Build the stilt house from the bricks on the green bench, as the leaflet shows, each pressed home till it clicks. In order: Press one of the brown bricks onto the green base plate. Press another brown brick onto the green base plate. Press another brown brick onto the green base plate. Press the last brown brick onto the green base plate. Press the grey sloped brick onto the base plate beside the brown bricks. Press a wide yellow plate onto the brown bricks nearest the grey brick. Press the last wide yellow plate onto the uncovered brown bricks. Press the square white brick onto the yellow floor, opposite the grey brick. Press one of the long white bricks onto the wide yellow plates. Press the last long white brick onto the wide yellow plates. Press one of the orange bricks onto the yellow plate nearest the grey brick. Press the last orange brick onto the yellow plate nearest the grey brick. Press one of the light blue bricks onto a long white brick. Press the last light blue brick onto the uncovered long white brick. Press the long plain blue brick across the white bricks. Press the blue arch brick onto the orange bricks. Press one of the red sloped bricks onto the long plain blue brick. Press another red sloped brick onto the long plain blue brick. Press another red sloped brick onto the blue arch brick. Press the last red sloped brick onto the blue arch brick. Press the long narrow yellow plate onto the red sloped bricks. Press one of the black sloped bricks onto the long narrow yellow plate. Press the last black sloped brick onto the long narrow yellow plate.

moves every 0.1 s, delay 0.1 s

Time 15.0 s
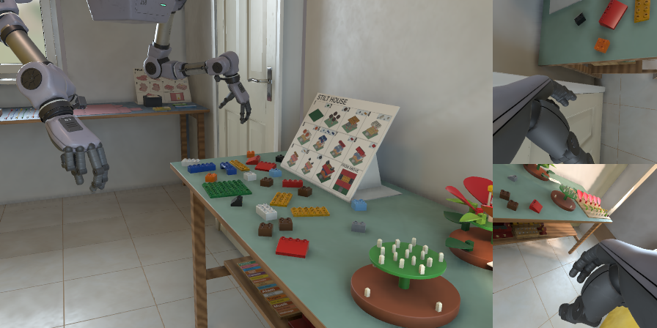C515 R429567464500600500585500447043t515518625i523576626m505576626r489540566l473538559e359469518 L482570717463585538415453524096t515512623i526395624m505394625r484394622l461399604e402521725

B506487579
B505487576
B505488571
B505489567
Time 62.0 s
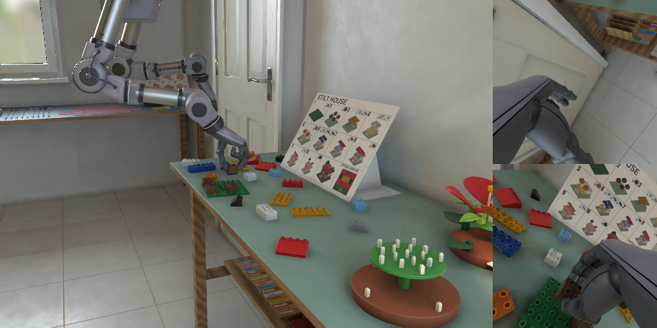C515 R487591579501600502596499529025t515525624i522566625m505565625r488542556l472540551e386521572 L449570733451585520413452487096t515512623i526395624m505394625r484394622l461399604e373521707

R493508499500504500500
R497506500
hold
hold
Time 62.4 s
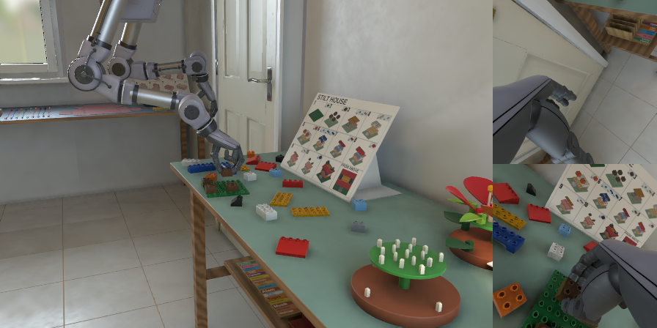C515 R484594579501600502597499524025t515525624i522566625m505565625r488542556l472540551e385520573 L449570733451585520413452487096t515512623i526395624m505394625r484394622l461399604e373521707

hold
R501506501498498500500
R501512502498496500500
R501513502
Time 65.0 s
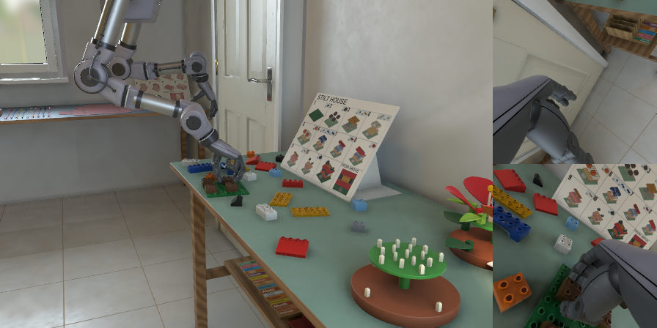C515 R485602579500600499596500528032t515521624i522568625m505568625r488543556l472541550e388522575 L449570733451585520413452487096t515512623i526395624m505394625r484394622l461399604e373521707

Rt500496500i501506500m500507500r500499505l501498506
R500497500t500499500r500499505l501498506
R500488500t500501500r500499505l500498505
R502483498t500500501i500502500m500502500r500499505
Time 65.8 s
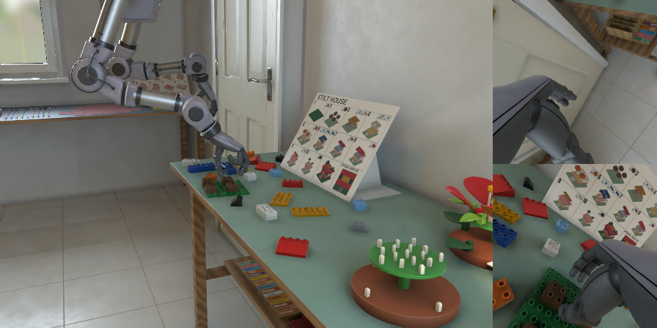C515 R489594572500600499597500524044t515517625i523576625m505577625r489540566l473538559e389521567 L449570733451585520413452487096t515512623i526395624m505394625r484394622l461399604e373521707

R527495457500510500500
R529496455500511500500
R529497454500512500500
R529498455500513500500
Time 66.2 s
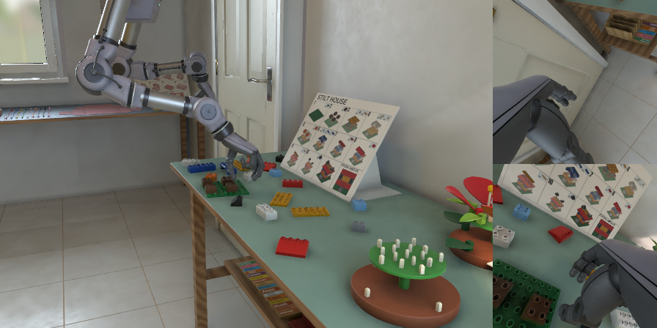C515 R501592553500600500600500508044t515517624i523576625m505576626r489540566l473537559e399520551 L449570733451585520413452487096t515512623i526395624m505394625r484394622l461399604e373521707

R529498453500515500500
R530498453500515500500
R529497454499514500500
R529497455499513500500
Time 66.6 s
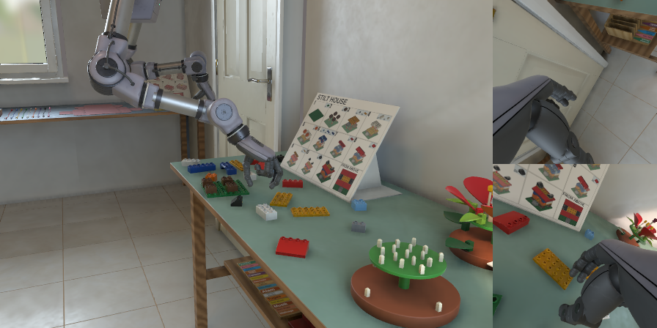C515 R513591532500600501599500486044t515517624i523576625m505576626r489540566l473537559e412518541 L449570733451585520413452487096t515512623i526395624m505394625r484394622l461399604e373521707

R529498455499512500500
R528498456499511500500
R526498459499509499500
R522498466500507499500
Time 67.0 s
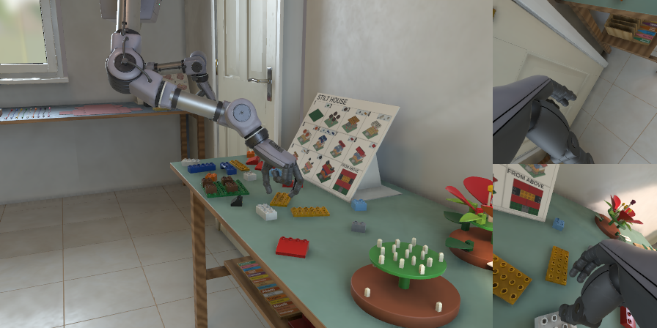C515 R524590513500600500596500471044t515517624i523576625m505576626r489540566l473537559e425516537 L449570733451585520413453487096t515512623i526395624m505394625r484394622l461399604e373521707

R516499475500505500500
R510499483
R504500492499501500500
hold
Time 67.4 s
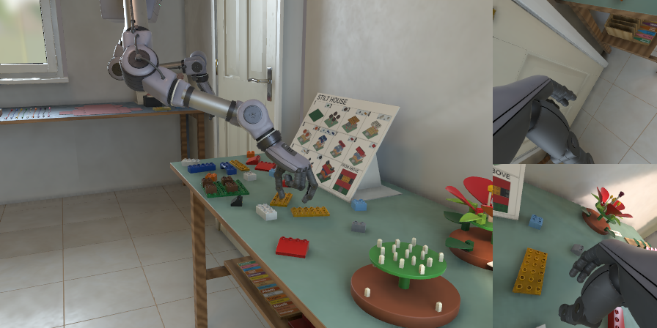C515 R529590505500600500594500466044t515517624i523576625m505576626r489540566l473537559e432514536 L449570733451585520413452487096t515512623i526395624m505394625r484394622l461399604e373521707

hold
hold
B502499500
B510493500
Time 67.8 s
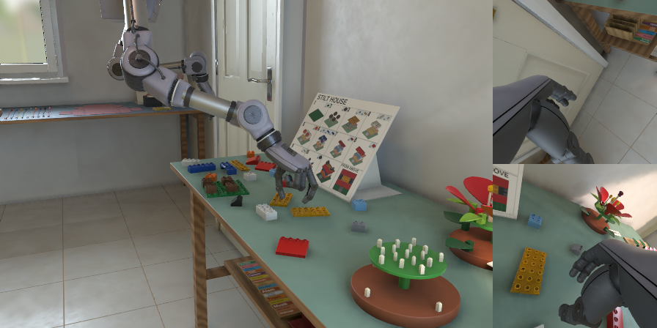C515 R529590505500600500594500466044t515517624i523576625m505576626r489540566l473537559e432515536 L449570733451585520413452487096t515512623i526395624m505394625r484394622l461399604e373521706

B522483500
B534474501
B543468501
R503499499 B545467501
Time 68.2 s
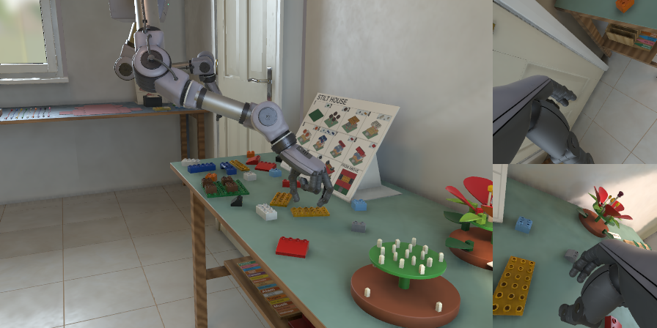C515 R543590497500600500594500466044t515517624i523576625m505576626r489540566l473537559e446515528 L463570725451585520413453487096t515512623i526395624m505394625r484394622l461399604e387521699

B543468501
B537472501
R499500500 B527480500
B513491500
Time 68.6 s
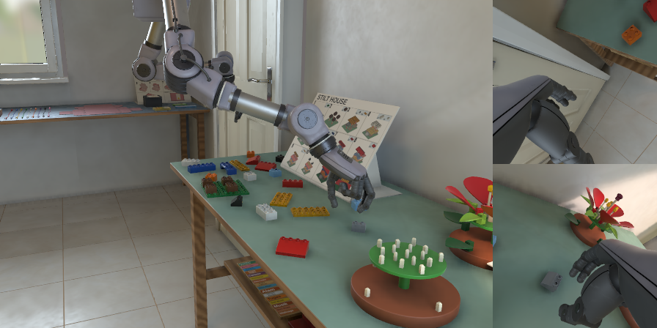C515 R562589487500600500594500466044t515517624i523577625m505576626r489540566l473537559e464515518 L481570715451585520413453487096t515512623i526395624m505394625r484394622l461399604e404521689

hold
hold
hold
hold
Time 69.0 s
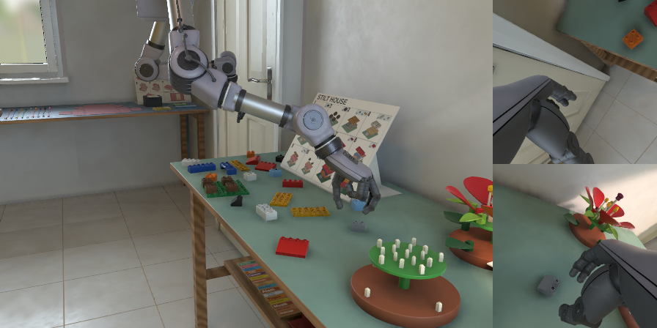C515 R561590488500600500594500466044t515517624i523577625m505576626r489540566l473537559e465515518 L480570715450585520413452486096t515512623i526395624m505394625r484394622l461399604e405521688

hold
hold
R504504504498500501500
R509509509496500503500
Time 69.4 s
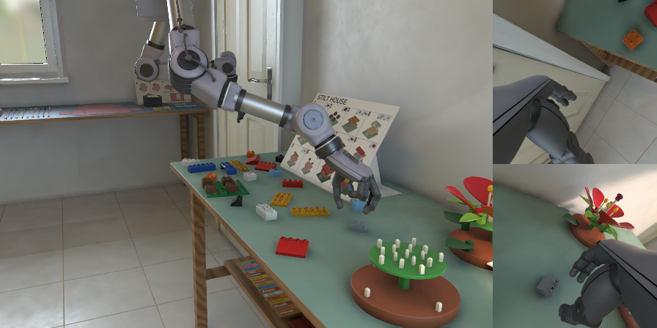C515 R562591488500600499594500466044t515517624i523577625m505576626r489540566l473537559e465515519 L480570715451585520413452486096t515512623i526395624m505394625r484394622l461399604e405521688

R513513513494501504500
R513515514493501505500
R510517511493501505500
R506519507495501503500
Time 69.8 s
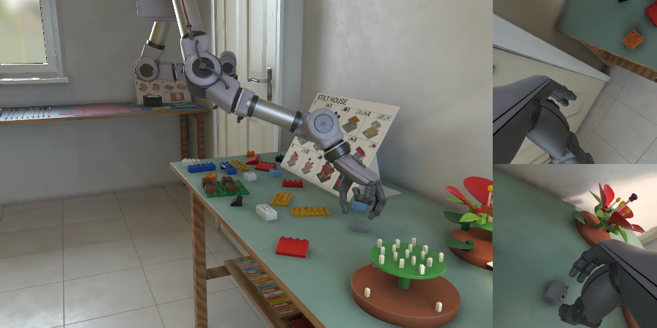C515 R567597493493599490594504465044t515517624i523577625m505576626r489540566l473537559e475519529 L480570715451585520413452486096t515512623i526395624m505394625r484394622l461399604e405521688

R503519503
R500516501
R500509500
hold
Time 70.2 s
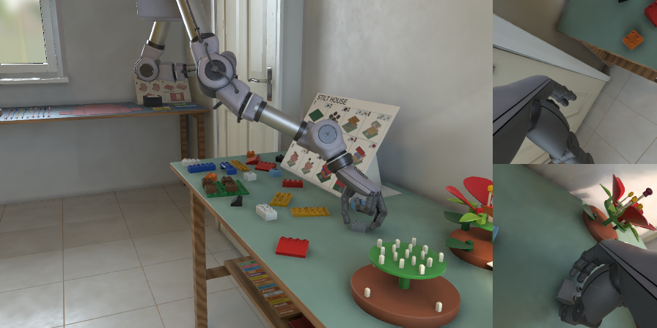C515 R567603494491599489593504465044t515517624i523577625m505576626r489540566l473537559e480519534 L480570715451585520413452486096t515512623i526395624m505394625r484394622l461399604e405521688

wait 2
Rt500501500i500499500m500498499
R501500499t500505500i500496500m500495499
Ri500496500m500495500
Ri500496500m500496500
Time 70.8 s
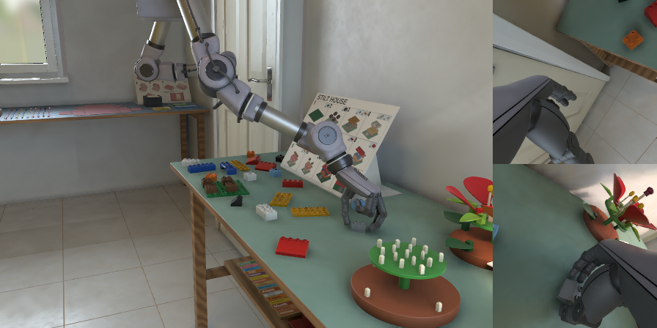C515 R568603493492599488593504465039t515520624i523574625m505573625r489540566l473537559e481519534 L480570715451585520413452486096t515512623i526395624m505394625r484394622l461399604e405521688

Rt500503500i500496500m500496500
Rt500503500i500496500m500495500
Rt500503500i500496500
Rt500503500i500496500m500496500
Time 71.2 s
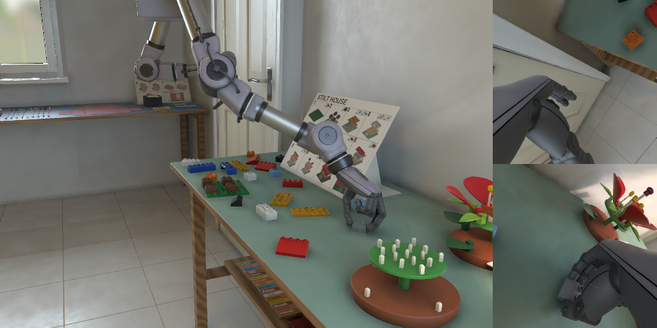C515 R568603493492599488593504465031t515523624i522569625m505568625r489540566l473537559e481519534 L480570715451585520413452486096t515512623i526395624m505394625r484394622l461399604e405521688

Rt500499500i500496500m500501500
Rt500506499i500498499m500497499
R500498500t501521494i499492497m500490496r500500498l500500498
R500492500t503535487i499485495m500484493r500500497
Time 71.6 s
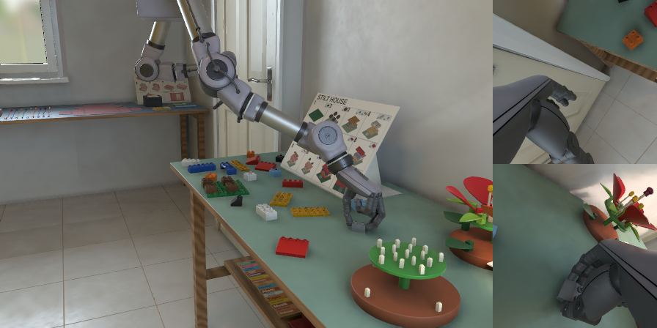C515 R568603493492599488593504465029t515524624i522567625m505567625r489540566l473537559e481519534 L480570715451585520413452486096t515512623i526395624m505394625r484394622l461399604e405521688

R499486500t504537485i499482494m500482492r500500497l500500497
R496484502500501501500i498481494m500481492r500500497
R492486506499503501500r500500497l500500498
R483490513498507501500r500500497l500500498
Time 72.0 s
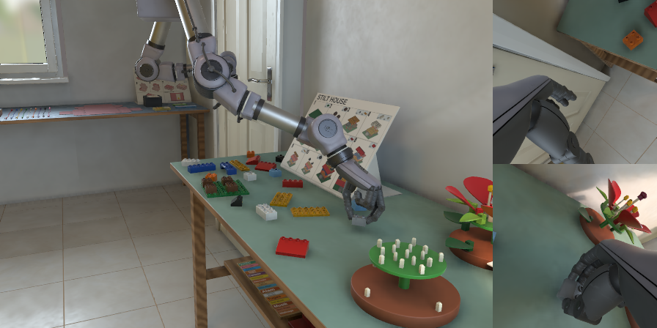C515 R567597494491599488593504464025t515526624i522567625m505566625r489540562l473537556e475520531 L480570715451585520413452486096t515512623i526395624m505394625r484394622l461399604e405521688

R474494520498511501500t505536485r500500497l500500498
R469497523498514501500
R468498524497517502500r500501498l500501498
R468498523496519503500
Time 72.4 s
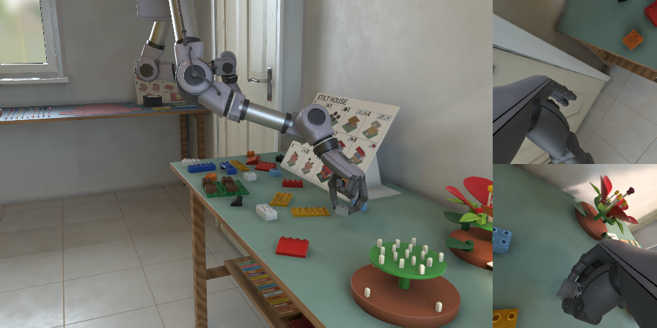C515 R556595502487598487585504448025t515526624i522566625m505566625r489540558l473538554e462524536 L480570715451585520413452486096t515512623i526395624m505394625r484394622l461399604e405521688

R470499522497519503500
R472500521497518503500r500501499l500501499
R472500521497519503500
R472500521497519503500
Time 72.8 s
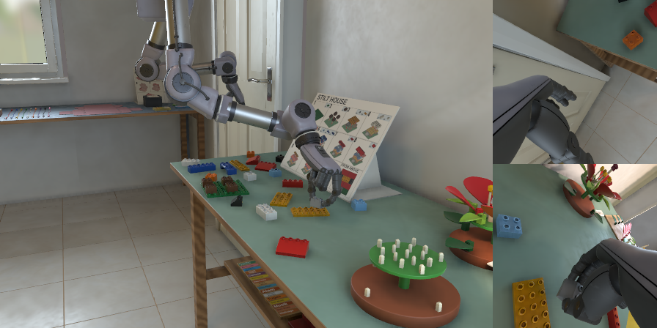C515 R543594512480597487567504426025t515526624i522566625m505566625r488542557l473539552e456527545 L480570715451585520413452486096t515512623i526395624m505394625r484394622l461399604e405521688

R472500521498518504500r500501499l500501499
R471499522498518504500
R469500522498518504500
R469500522498516504500
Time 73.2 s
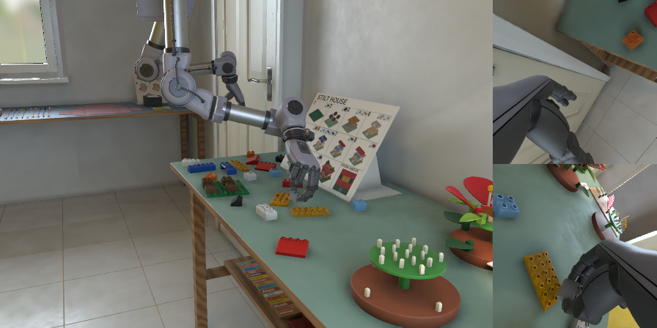C515 R530594522472596490545503411025t515526624i522566625m505566625r488543556l472540551e452529554 L480570715451585520413452486096t515512623i526395624m505394625r484394622l461399604e405521688

R469500522499515504500
R475500519500511503500
R481500513500507502500
R489500507
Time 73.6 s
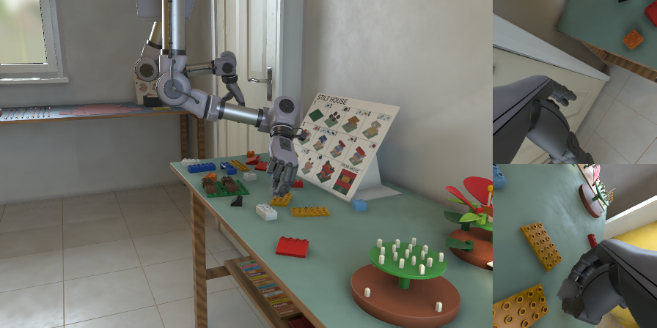C515 R519594531467594495527504404025t515526624i522566625m505566625r488543556l472540551e447529561 L480570715451585520413452486096t515512623i526395624m505394625r484394622l461399604e405521688

R497500502500501501500
hold
hold
B499501500
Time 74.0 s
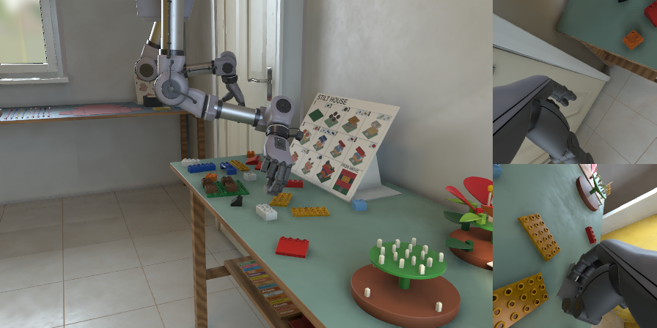C515 R517594532466594495525504403025t515526624i522566625m505566625r488543556l472540551e447529562 L480570715451585520413452486096t515512623i526395624m505394625r484394622l461399604e405521688

B497508500
B493520500
B489534500
R498501504 B485545501
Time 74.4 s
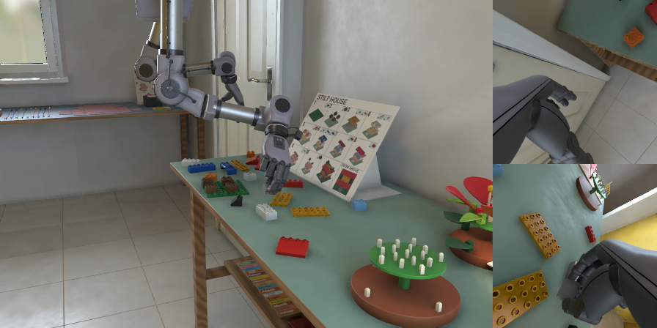C515 R515593536466594495525504403025t515526624i522566625m505566625r488543556l472540551e444529569 L478570720451585520413452486096t515512623i526395624m505394625r484394622l461399604e401521695

B482553501
Rt506536485 B480557501
B480557500
B482551500
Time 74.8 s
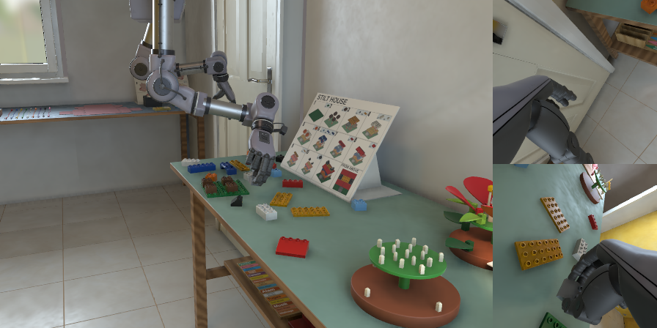C515 R504593559466594495525504403025t515526624i522567625m505566625r488543556l472540551e433529591 L467570742450585520413452486096t515512623i526395624m505394625r484394622l461399604e390521718

B486542500
B490530501
B494516501
hold
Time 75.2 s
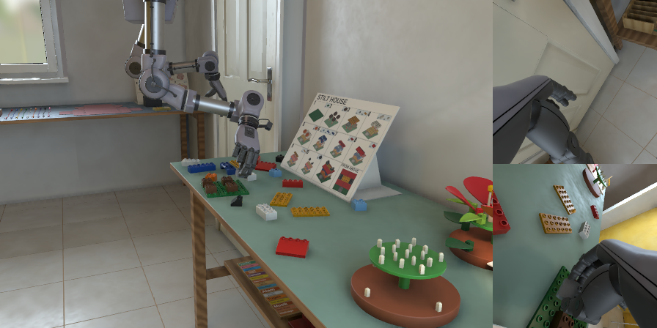C515 R496594575466594495525504403025t516526624i522567625m505566625r488543556l472540551e426529605 L459570758450585520413452486096t515512623i526395624m505394625r484394622l461399604e383521731

hold
hold
hold
hold
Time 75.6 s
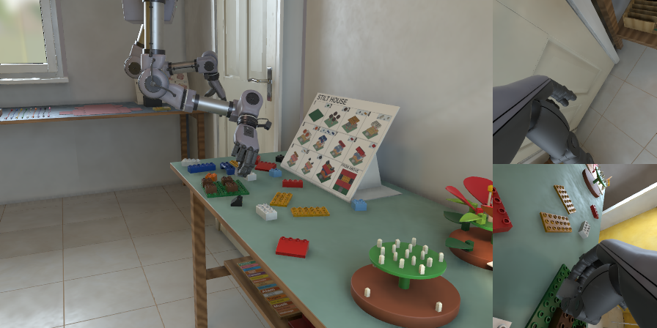C515 R496593574466594495525504403025t516526624i522567625m505566625r488543556l472540551e426529604 L459570757451585519413452486096t515512623i526395624m505394625r484394622l461399604e383521730

hold
hold
R502501499500499500500
R503504498500498500500
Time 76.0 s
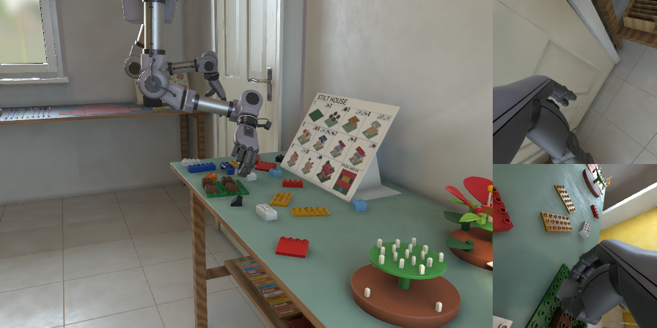C515 R496594574466594495525504403025t516526624i522567625m505566625r488543556l472540551e426529604 L459570758450585520413452486096t515512623i526395624m505394625r484394622l461399604e383521731

R502507498
R501510499
R500511500
R500510500
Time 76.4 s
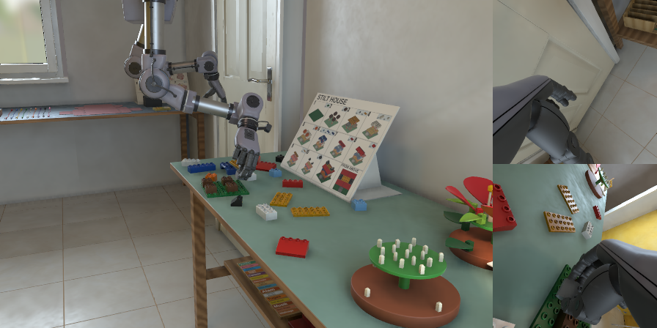C515 R497597574466594495527504404025t516526624i522567625m505566625r488543556l472540551e428529604 L459570758450585520413452486096t515512623i526395624m505394625r484394622l461399604e383521731

R498507499
R497505499
R497503499
R498502499
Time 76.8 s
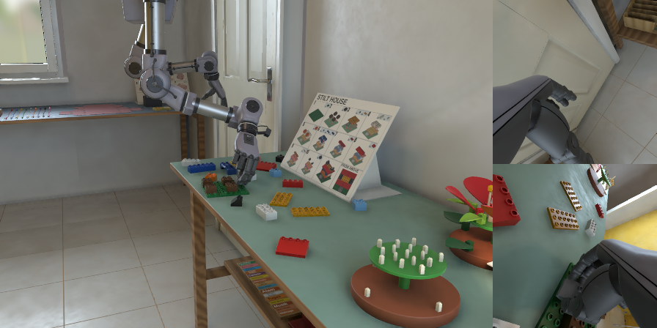C515 R496600573466594495527504404025t516526624i522567625m505566625r488543556l472540551e427529604 L459570758450585520413452486096t515512623i526395624m505394625r484394622l461399604e383521731

R499502499
R499503498
hold
hold
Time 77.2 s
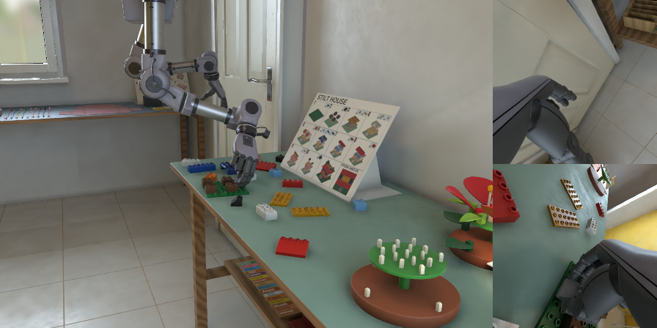C515 R496601573466594495527504404025t516526624i522566625m505566625r488543556l472540551e427529603 L459570758450585520413452486096t515512623i526395624m505394625r484394622l461399604e383521731

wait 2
R500500500t502528490i499486496m500486494
R500499500t501510498i500495499m500495499
Rt500499500i500501500m500501500
hold
